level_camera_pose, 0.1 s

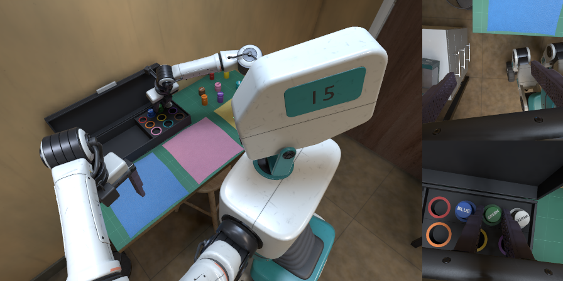R -246 802 819, -28 91 31, 74 0 67, 31. L -231 579 233, 0 100 0, 60 0 80, 128. Base. Camera 1646, -1 79 61, 100 2 0
R438700455472591531574500567031 L442645308500600500560500580128 B500500500

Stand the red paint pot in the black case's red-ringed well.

hold
